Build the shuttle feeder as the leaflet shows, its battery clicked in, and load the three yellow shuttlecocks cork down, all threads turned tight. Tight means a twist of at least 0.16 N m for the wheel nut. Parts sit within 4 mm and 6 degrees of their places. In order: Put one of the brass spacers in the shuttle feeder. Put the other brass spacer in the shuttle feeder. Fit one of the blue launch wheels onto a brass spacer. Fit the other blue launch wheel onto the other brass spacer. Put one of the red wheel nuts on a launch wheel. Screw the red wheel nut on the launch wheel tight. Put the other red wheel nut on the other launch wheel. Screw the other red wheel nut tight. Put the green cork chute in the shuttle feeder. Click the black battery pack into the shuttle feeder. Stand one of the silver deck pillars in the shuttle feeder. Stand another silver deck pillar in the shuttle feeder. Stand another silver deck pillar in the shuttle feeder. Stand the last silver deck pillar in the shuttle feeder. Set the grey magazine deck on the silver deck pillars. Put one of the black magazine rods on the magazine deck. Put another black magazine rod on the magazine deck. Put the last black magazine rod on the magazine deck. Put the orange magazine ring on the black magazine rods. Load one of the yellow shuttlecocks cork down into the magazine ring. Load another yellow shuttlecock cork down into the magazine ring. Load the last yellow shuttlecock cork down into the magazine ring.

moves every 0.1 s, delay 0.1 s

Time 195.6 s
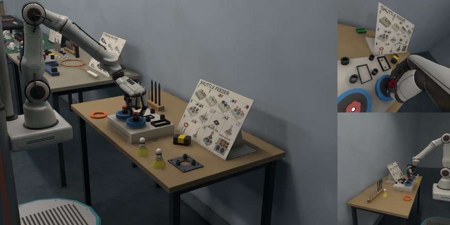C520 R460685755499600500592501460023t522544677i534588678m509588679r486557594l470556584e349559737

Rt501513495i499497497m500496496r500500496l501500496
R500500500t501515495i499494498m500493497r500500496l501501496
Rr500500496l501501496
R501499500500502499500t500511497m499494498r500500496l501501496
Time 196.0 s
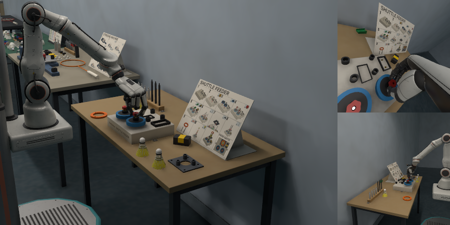C520 R459685755499600500592501460022t522546676i533589677m509589677r486557590l470556581e349559737

R501499500500508499500t500513497i499495499m499493498r500501496
R500499500500516500500t501515496i499494499m500493498r500501496l500501497
R500500499500526501500m500493498r500501496l500501497
R501500499500536501500t502516495i499493498m500492497r499501496l500501497
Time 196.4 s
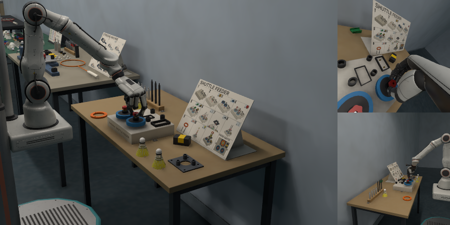C520 R459685755500600501583500445021t521546676i533588677m509589677r486558584l470558576e353559739

R501500499500545501500r499501497l500501497
R500500499500552501500r499501497
R500500499499553501500
R500500499499554501500m500493498r500502499l500501499
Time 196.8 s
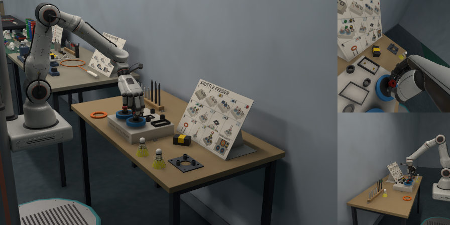C520 R460685755501600501529501404021t521546676i533588677m509588677r486559580l469559573e370564748

R499500499500553502500
R499500499501553502500
R499500499501554501500
R498500499501553501500
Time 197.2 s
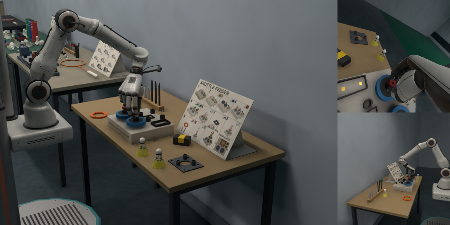C520 R460685755501600500452501412021t521546676i533588677m509588677r486560580l469560572e389572752

R498500499501554501500
R498500500501554501500
R498500500502553501500
R498500500502549501500
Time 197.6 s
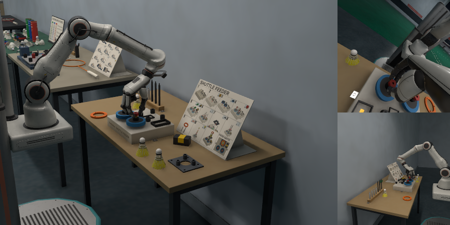C520 R460685755501600499403501475021t522546676i533588677m509588677r486560580l469560572e399579746

R498500500502542500500
R498500501502533500500
R498499501502523500500
R498499501501514500500t501509498i499497499m500496499
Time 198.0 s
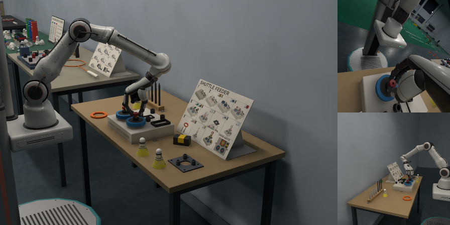C520 R460685755500600499405500531021t522546676i533587677m509588677r486560580l469560572e400578740

R498499501501506499500t500501500i500499500m500499500
R498498501501499499500t500499500i500501500m500501500
R498499501501492500500t500499500i500502500m500502500
R499499501501484500500t500499500i500503500m500503500
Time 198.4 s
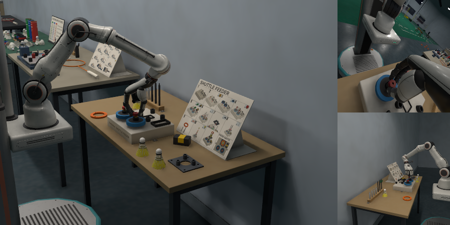C520 R460685755500600500408500538023t522543676i533588677m509588678r486560580l469560572e399577739

R499499500500474500500t499499499i500503500m500503500
R499499501500464500500t499494499i500506500m500506500r500498503l500499502
R499500501499455500500t499493500m500506501r500499505l501497507
R499499500499448500500i500504501r500499505l500498505
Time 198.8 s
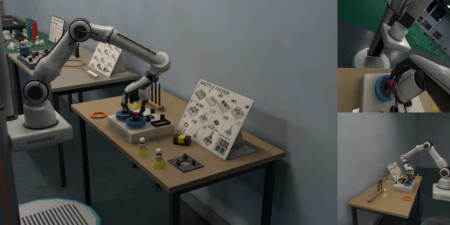C520 R460685755500600502400501494033t522539676i533594677m509594677r486559581l469559574e399578746

R499499500499446500500t500498501i500502501m500502500r500499509l501498507
R499499500499447500500l500500504
R500499501498447499500r500499507
R500498500498447499500l501500502
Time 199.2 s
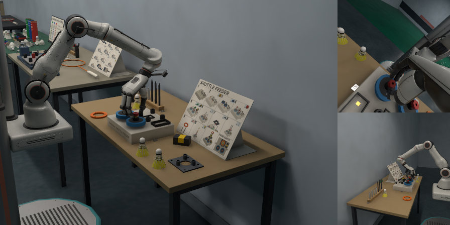C520 R460685755500600502435501424040t521535677i533597678m509597678r486558591l469557581e389572752

R499498500499447499500
R499498500499447499500
R499498500499447499500l500499501
R499498500500447499500t500502500i500499500l500499502
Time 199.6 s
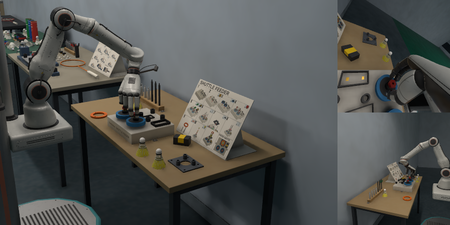C520 R460685755499600501510501401040t521535677i533597678m509597678r486557594l470557583e371564748

R499498500500447499500t501508498i500496499m500497499r500500499l500499500
R498498500500451499500t500502500i500499500m500499500r499500500l501500501
R498498500500457498500t500507498i500497499m500497499r500500498l501500499
R499498500500467498500t499498501i500500501m500500501r500500501l501500501
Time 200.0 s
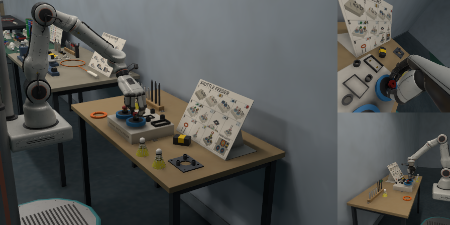C520 R460685755498600500576502435034t522540676i533594678m509595677r486557593l470556584e354559739

R499499500501478499500t500502501i500496501m500496501l500500501
R500499499501487499500t500505501i500492500m500492501r500500501
R499500499501494499500t500501500i500498499m500499500
R499501499t500507498i500495498m500496498r500500498l501500499
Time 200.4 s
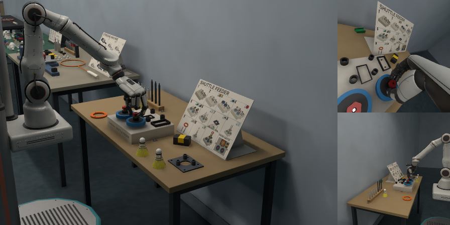C520 R460685755499600500591501460027t521542677i533590679m509591678r486557594l470556585e350559737

Rt501513496i499494498m499494497r500500496l501500496
Rt502518495i499490498m499491497r500500496
Rr500500496l501501496
Rr500500496l501501496
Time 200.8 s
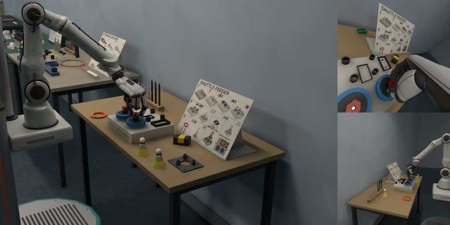C520 R460685755499600501592501461021t522546676i534587678m508588677r486557590l470556581e349559737

R500500500500503500500r500500496
R500500500500508500500r500501496l500501497
R500500500500516500500t501514496i498493498m500495498r500501496l500501497
R500500500500526500500t502516496i498492498m500494498r500501496l500501497
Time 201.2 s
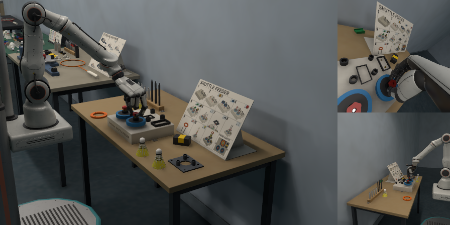C520 R460685755500600501588501453020t521546676i534587678m508588677r486557585l470557577e351559738

R500500500499536501500r499501496l500501497
R500500499499545501500t502517495i499491497m500493497l500501497
R500500499500551501500r499502498l500501498
R500500499500553501500
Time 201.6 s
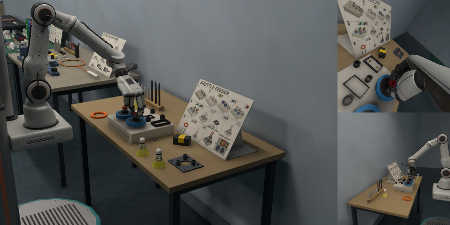C520 R460685755501600501547500412020t521546676i534587678m509588677r486558581l469559573e366562745

R499500499500553502500
R499500499500553502500t503517495m500493498r500502499
R499500499500553502500
R499500499501553502500
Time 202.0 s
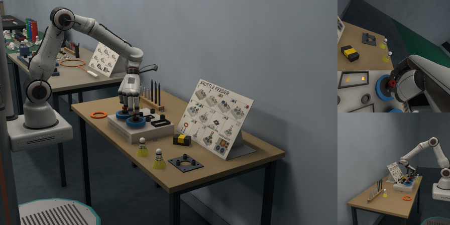C520 R460685755501600500469500405020t521546676i534587678m509588677r486560580l469559572e385570752

R498500499501552501500
R498500499501553501500
R498500499502554501500
R498500499502553500500
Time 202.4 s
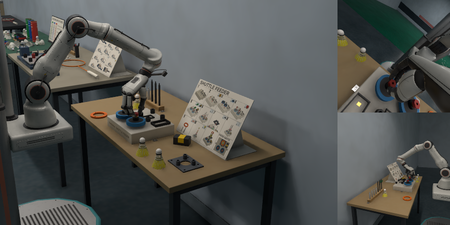C520 R460685755501600499415500447020t522545676i534587678m509587677r486561580l469559572e395576750

R498500500502550500500
R498500500502542500500
R498500500502533500500
R498500500502523500500
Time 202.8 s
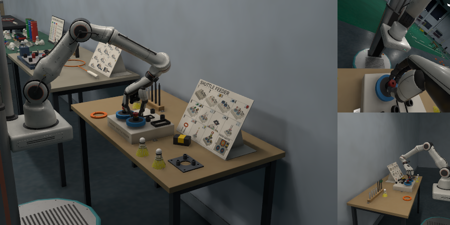C520 R460685755500600499403500523020t522545676i534586677m509587677r486561580l469559572e400578741

R498499501502513500500t501510498i499496499m500497499
R498499501t500501500i500499500m500499500
R498499501501499499500t500499500i500501500m500501500
R499499501501492499500t500499500i500502500m500502500
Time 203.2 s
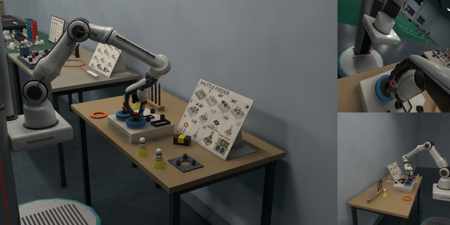C520 R460685755500600500408500539022t522544677i534586678m509587677r486561580l469559572e399578739

R499499500501483500500t500499500i500503500m500503500
R499500500500474500500t500499499i500503500m500503500
R499500500500464499500t499494499i500507500m500507500r500499502l500499502
R500499500500454499500t499493499i500507500m500507500r500499505l501497508
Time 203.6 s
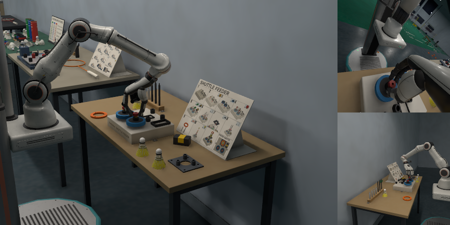C520 R460685755500600501401500510028t522541677i534590678m509590677r486561580l469559572e400578744

R500499500499448500500t499495500r500498505l500499506
R500499500499446500500r500498509l500499503
R499499500499446500500t500501500i499501500l501498504
R499498500499446499500t500501500r500501505l502498504
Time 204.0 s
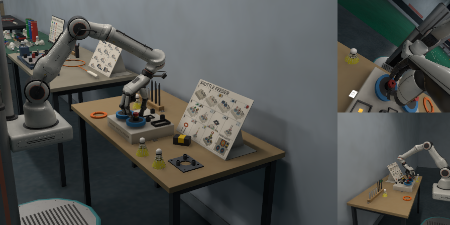C520 R460685755500600502421501438041t521535676i534596678m509597677r486558588l469557579e392574751

R500498500499446499500r500500503l501499505
R500498500499446499500
R500499500499447499500
R499499500499447499500r500499501
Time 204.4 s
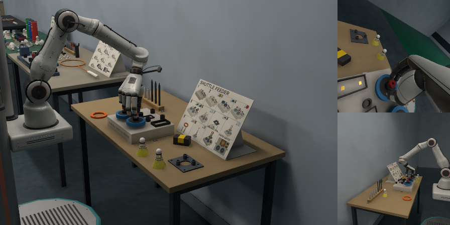C520 R460685755500600502490502400040t521536676i533597678m509597677r486558593l470555584e376566750

R499498500499447499500t500499500i500501500m500501500
R499498500500446499500t500504500i500499500m500499500
R498498500500450499500t500501500i500500501
R498499500500457499500t500502500i500499500
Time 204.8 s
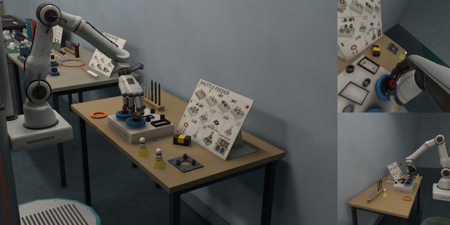C520 R460685755499600501556501417040t521536676i533597678m509597677r486557593l470555584e362561743

R499498500500467498500t500507499i500497499m500496499r500500497l500501498
R499498499501477498500t500503501i500495500m500497501r500500501l500500501
R499499499501486499500t500507501i500491501m500492501r500500501
R500500500t500508501i500490501m500490501
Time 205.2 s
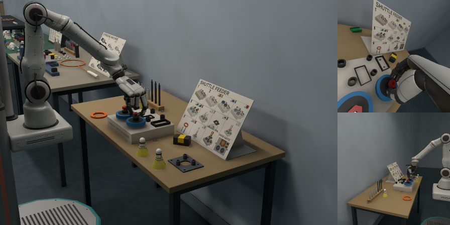C520 R460685755499600500590501456031t522542676i533594677m509593677r486557592l469556583e350559737

R500501500t500504499i500499499m500498499l501500500
Rt501510497i500497498m499496498r500500497l501501497
Rt502517494i499495497m499493496r500500496l501501496
Rt502518495i499492498m499491497r500500496
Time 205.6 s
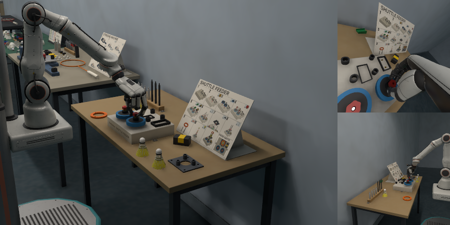C520 R460686755499600501592501460023t521545677i534589678m509589678r486557593l470555584e349559737

Rr500500496l501501496
R501499500500502500500r500500496
R501499499500508500500t501515495i499494498m500493497r500500496l501501497
R500499499500516500500t501513497i499496499m500494498r500501496l500501497
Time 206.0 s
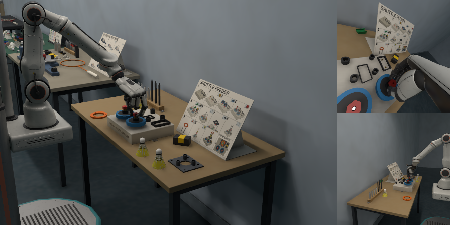C520 R460686755499600501591501458020t521546676i534587677m508588678r486557587l470557579e350559737

R500499500500526500500t501515495i499495498m500493497r500501496l500501497
R501500500500536500500t501517495i499493498r499501496l500501497
R501500499500545500500m500492497r499501496l500501497
R501499499499551501500l500501497
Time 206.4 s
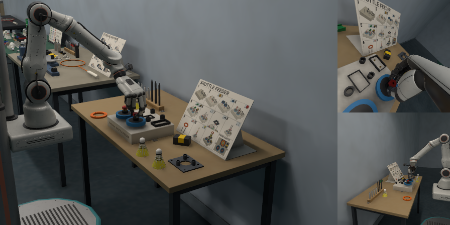C520 R460686755501600501564501423020t521546676i534587677m509588678r486558582l470558575e361561743

R500499499499553502500t502518495r500502498l500501498
R500500499500553502500
R500500499500554501500
R499500499500554501500r499502499
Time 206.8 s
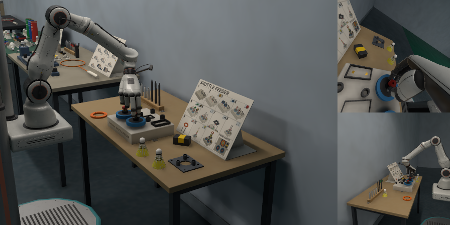C520 R460686755501600501490501401020t521546676i534587677m509588678r486560580l469559572e380568751

R499500499501554501500
R499500499501553501500
R498500499501553501500
R498500499502553501500
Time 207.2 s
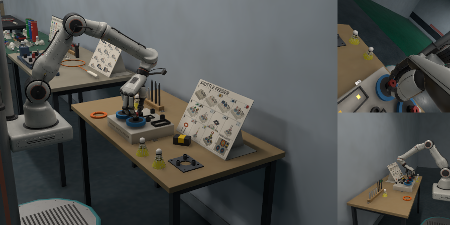C520 R460686755501600499421501439020t522546676i534587678m509588678r485561579l469560572e396576750

R498500499502553501500
R498499500502550501500
R498499500502542500500
R498499500502533500500
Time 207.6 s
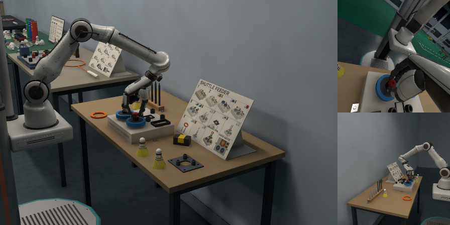C520 R460686755500600499401500510020t522546676i534587677m509588678r485561579l469560572e400579742

R498499501502523500500
R498499501502514500500t501510497i499496499m500496498
R498498501t500501500i500499500m500499500
R498498501501499499500t500499500i500501500m500501500
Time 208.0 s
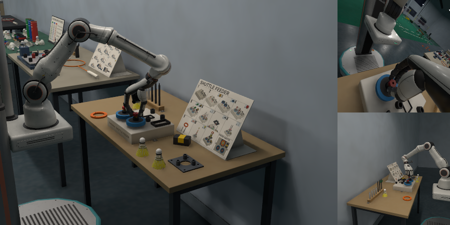C520 R460686755500600500408500539021t522545677i534587678m509588678r485561579l469560572e399578739

R498498501501492499500t500499500i500502500m500502500
R499499501500484500500t500499500i500503500m500503500
R499499500500474500500t499499500i500503500m500503500
R499500501500464500500t499492499i500508500m500507500r500499502l500499502
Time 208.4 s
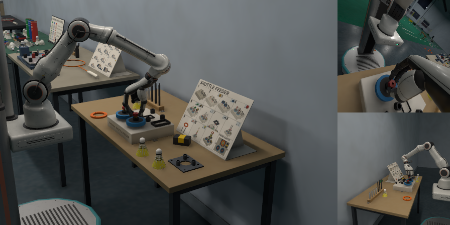C520 R460685755500600500403500523026t522543677i534590678m509590678r485561579l469560572e400578742

R499499500500454500500t499491499i500506500r500497509l501497507
R499500500499448500500t499494499r500498506l501498505
R499499500499447500500t500499500r501496506l501498508
R499499501499446500500r500497505l501499506
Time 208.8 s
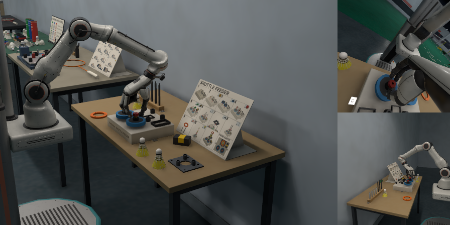C520 R460686755500600502411501455041t521534676i534596678m509597678r486558586l469557578e395576750

R500499500499447499500
R500498500498446499500r500500503
R499498500498447499500r500501502l500500501
R499498500499447499500r500501502
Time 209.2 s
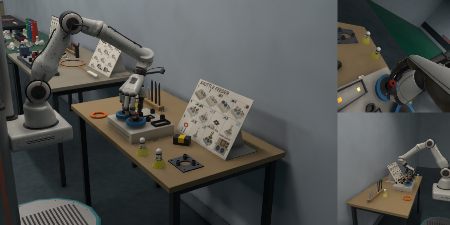C520 R460685755500600501470501404040t521535676i534596678m509597678r486556591l470556584e381568751

R499498500500447499500i500501500r500501502
R499498500500447499500
R498499500499446499500t500504500i499498500m500498500r500501500
R498499500500450499500t500501500i500499500r500500501
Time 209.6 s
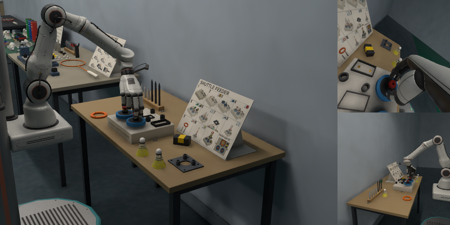C520 R460685755499600501548501413040t521536676i534597678m509597678r486557593l469556584e362561743

R498498500500458499500t500502500i500499500
R498498499500467498500t501507499i500497500m500496499r500501497l501500498
R499499500501478498500t500503500m500496500r500501500l501500500
R499499500501487499500t500507500i500492500m500491500r500500501
